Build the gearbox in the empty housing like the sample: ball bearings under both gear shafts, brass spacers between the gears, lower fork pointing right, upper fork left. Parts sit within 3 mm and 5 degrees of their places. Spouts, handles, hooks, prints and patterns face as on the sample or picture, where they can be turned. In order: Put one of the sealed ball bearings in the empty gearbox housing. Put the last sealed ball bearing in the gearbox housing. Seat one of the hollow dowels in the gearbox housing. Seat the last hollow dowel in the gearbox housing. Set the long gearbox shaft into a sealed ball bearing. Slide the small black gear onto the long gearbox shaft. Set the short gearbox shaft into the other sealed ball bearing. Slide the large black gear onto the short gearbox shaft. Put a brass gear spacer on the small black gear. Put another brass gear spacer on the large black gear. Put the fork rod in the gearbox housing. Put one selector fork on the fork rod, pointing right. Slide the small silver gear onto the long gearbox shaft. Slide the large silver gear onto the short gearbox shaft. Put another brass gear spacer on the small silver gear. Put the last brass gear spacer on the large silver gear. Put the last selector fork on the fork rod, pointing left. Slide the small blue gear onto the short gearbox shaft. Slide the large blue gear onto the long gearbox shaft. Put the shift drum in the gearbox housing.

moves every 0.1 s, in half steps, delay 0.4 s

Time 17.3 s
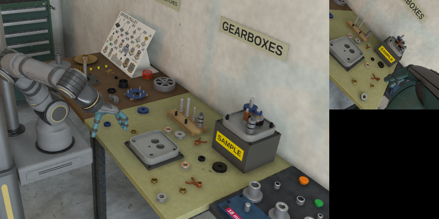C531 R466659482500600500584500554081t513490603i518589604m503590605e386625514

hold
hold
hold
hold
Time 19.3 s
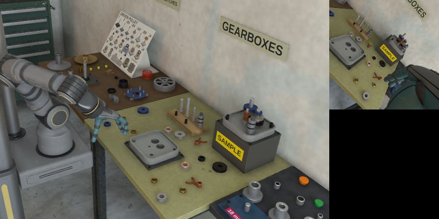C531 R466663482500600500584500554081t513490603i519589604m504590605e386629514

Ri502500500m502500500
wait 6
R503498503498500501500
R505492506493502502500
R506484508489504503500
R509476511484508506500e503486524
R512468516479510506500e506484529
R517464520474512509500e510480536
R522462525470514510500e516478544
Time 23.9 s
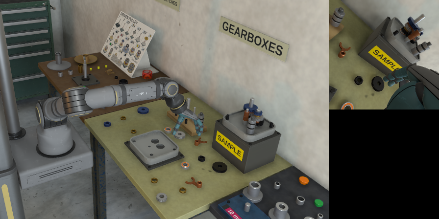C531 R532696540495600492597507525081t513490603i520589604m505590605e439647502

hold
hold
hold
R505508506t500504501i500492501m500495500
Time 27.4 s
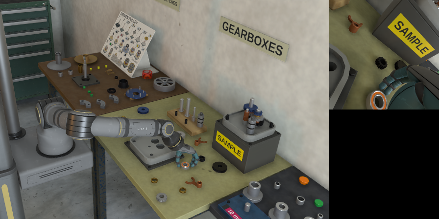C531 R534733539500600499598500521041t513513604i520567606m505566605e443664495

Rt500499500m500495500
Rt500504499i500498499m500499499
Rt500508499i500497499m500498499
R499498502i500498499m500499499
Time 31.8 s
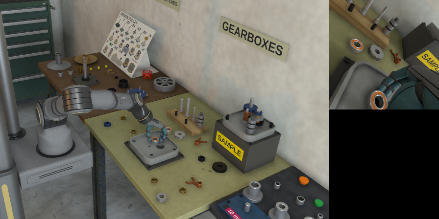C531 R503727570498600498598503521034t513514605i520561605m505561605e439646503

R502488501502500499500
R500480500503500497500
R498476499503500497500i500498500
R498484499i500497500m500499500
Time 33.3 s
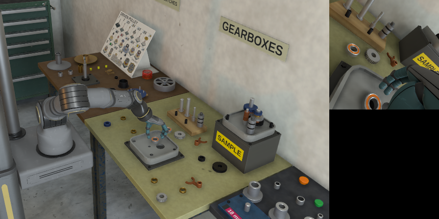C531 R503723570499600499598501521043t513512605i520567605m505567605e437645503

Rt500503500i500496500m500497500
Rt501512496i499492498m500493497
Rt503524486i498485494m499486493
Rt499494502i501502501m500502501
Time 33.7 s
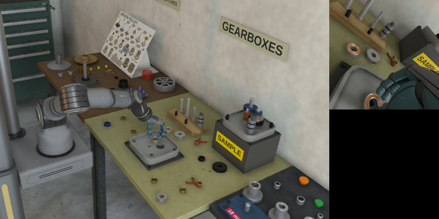C531 R503723570499600499598501521019t513524605i520555605m505554605e437645503

hold
R500506500
R500512500
R500516500
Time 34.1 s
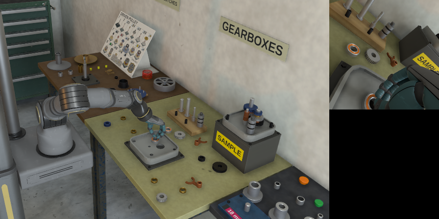C531 R503723570499600499598501521000t514540600i519546603m505546602e437645503

R502516501
R500520500t500499500
R501524502
R500526500500500500500i500501500
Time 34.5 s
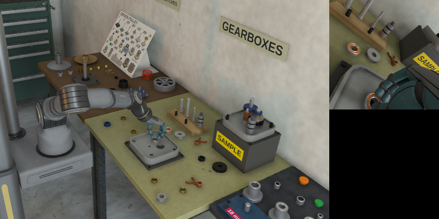C531 R503724570499600499598501521010t512528604i520552605m505551605e437645503

R500528500t501499500
R500524500
Rt502498501i500501501
R502514501t502505499i499498500m500497499
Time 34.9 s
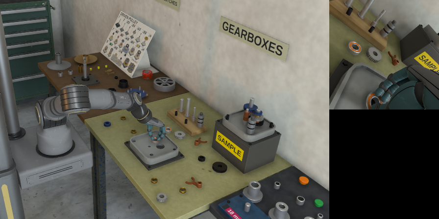C531 R503725570500600500598500522011t512528604i520551605m505551605e438646503

R500506500t503516495i499493498m500492497
R500504500t504527488i498488495m499488494
Rt504522490i498489496m499491496
Rt499488504i501506502m500507503
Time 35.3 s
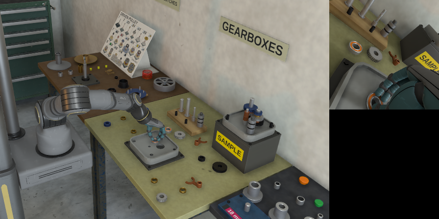C531 R503726570500600500598500522011t512528604i520551605m505551605e439646503

R500500500
hold
R502500501t500492502i501507502m501505501
R501490502t500487501i501512501m501510501
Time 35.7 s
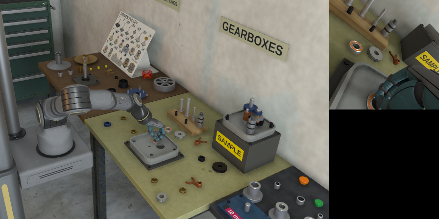C531 R503726570500600500598500521000t513542599i519546603m504544601e438646503

R504478507t500479500i501519500m501517500e498498499
R513466525t500479500i500521500m500516500
R522462544t500488500i499511500
R534472573t500496500i499503500
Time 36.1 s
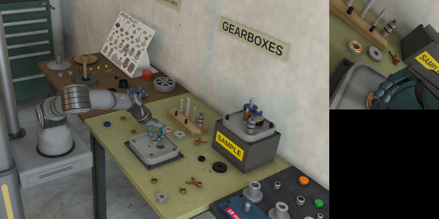C531 R503726570500600500598500521008t513530604i520550605m505551605e438646503

R544486590i500498500m500501500
R550500603e578520574
R550508603e577530578
R542522590e567536570
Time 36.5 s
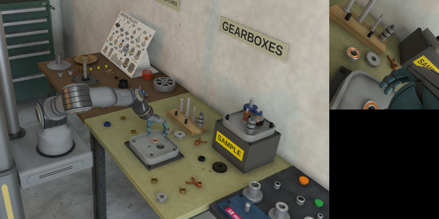C531 R504721574500600500598500522048t513509604i520571605m506568605e439645505

R534532573
R522538546
R511536524
R504524507
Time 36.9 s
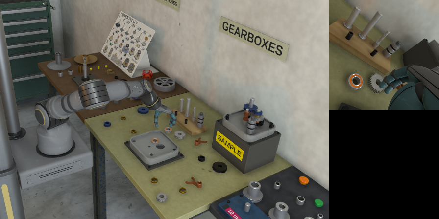C531 R512720590499600499598501521048t513509604i520570605m506569605e452647517

hold
hold
hold
R500512500
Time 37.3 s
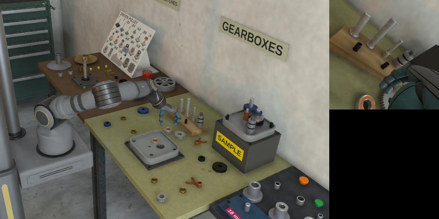C531 R517726600499600499598501521048t513509604i520569605m506569605e459653526

R500522500
R500530500
R500526500
R500520500
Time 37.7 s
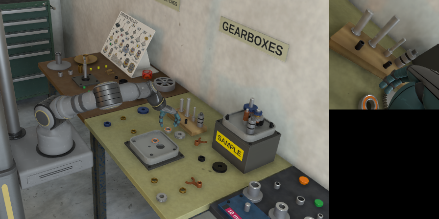C531 R517727601500600500598500522048t513509604i520569605m506569605e460653526

R500514500
hold
hold
hold
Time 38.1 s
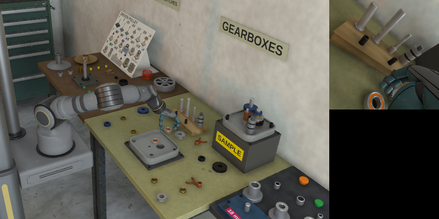C531 R517732601500600500598500521048t513509604i520569605m506569605e461655527

Rt500503500i500497500m500497500
Rt500506500i500495500m500495500
Ri500495500
R500500500t500505500i500495500m500495500
Rt500504500i500495500m500495500
Ri500495500m500495500
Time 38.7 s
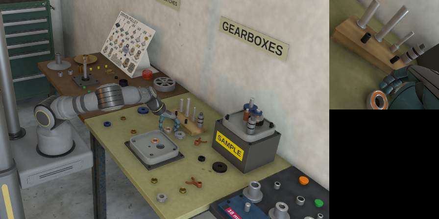C531 R517733601500600500598500521047t513510604i520569605m506569605e461655527

Rt500503500i500495500m500495500
Rt500499500i500495500m500498500
Rt500501500i500499500
Rt500506499i499499499m500498499
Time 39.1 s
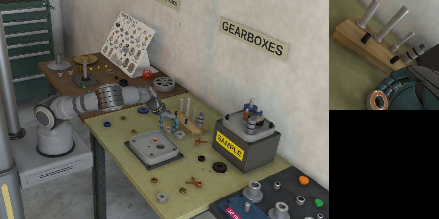C531 R517733601500600500598500521034t513516604i520562605m506563605e461655527

R500498500t501508499i499499499
R500488500i500498499m500497499
R501472498i500497500
R498454491e486482485
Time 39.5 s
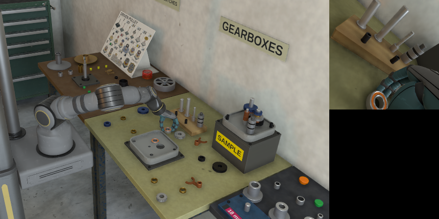C531 R517733601500600500598500522032t513515604i520559606m506560605e461655527

R496442478t500506499e476476474
R490444449e462470453
R484452422e446464436
R478466399i499496499e435468424
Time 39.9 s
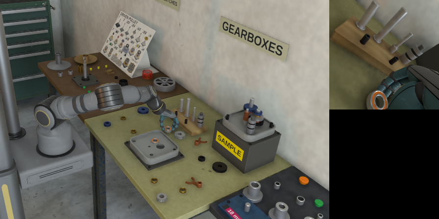C531 R517732601500600500598500522030t513517604i520559605m506560605e461655527

R477476391e428474422
R476484386e424480425
R477488391e423486431
R479494402e430492441
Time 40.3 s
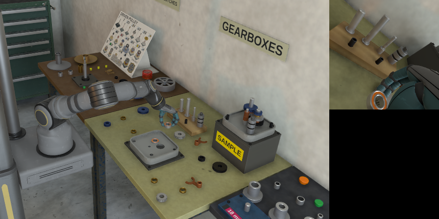C531 R515722593500600500598500521030t513517604i520559606m506560605e455650520

R483500418e441500453
R488510442
R491518466
R496516486
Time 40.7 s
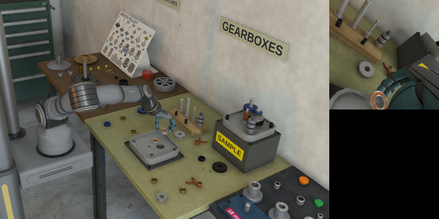C531 R511719574500600500598500522030t513517604i520559605m506560605e442645506

hold
R502502499
hold
hold
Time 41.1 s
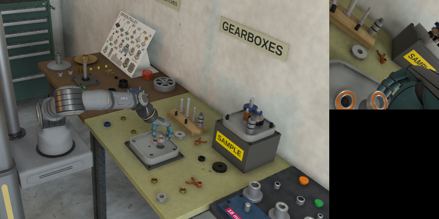C531 R508720562500600500598500522030t513517604i520559605m506560605e434646500

hold
hold
R501510502499500502500
R501520502
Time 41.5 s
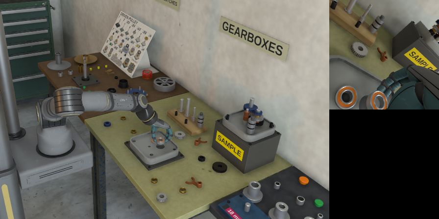C531 R508721561500600500598500522030t513517604i520559605m506560605e433646499

R503526503501500502500
R502524501
R502518501
R500512500
R500508500
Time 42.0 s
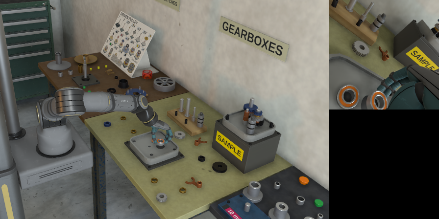C531 R508723562499600500598501522030t513517604i520559605m506560605e434646500

R500506500
hold
R502504501
hold
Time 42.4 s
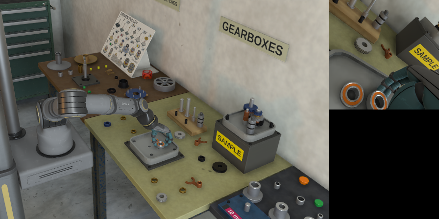C531 R509726562499600500598501522030t513517604i520559605m506560605e436648500

hold
Rt500507499i500498500
Rt500505499m500498500
Rt500502500i500499500m500499500
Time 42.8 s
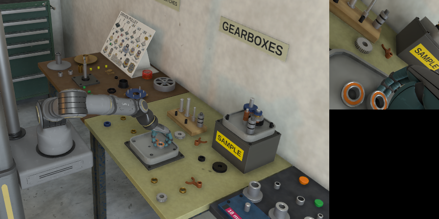C531 R509727562499600500598501522030t513517604i520558605m506559605e436648500

Rt500499500i500501500m500501500
Rt500499500i500502500m500502500
Rt500498500i500503500m500503500
Rt500498500i500504500m500503500
Rt500496500i500508500m500507500
Ri500510501m500508501
Ri500510501m500508501
Rt501500500i500508500
R502502501i501506500
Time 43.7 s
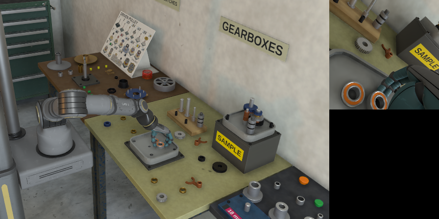C531 R509727562499600500598501522034t512514604i520559605m506561605e436648500

R502492501t500501500
R500482500500500500500m500503501
R500478500501500498500i500497500m500501500
R498480499i500496500m500498500
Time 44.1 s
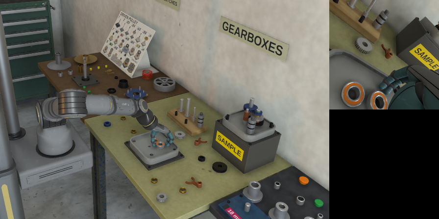C531 R509727562499600500598501522045t512511604i520568605m505568605e436648500

R500488500m500497500
Ri500498500
hold
hold
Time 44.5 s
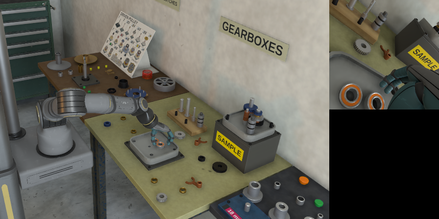C531 R509724562499600500598501522047t513512604i520571605m506570606e435647500

Rt500505500i500495500m500494500
Rt500511500i500489500m500489500
Rt500511500i500488500m500487500
Rt500511500i500488500m500492500
Rt500503500i500495500m500494500
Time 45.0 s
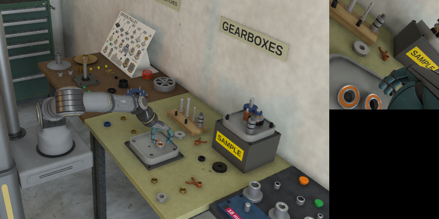C531 R508723562500600500598500522043t513512604i520567605m505567606e434646500

Rt500503500i500496500
Rt500499500i500499500m500499500
Rt501513496i499492498m499493497
Rt500502500i500499500m500499500
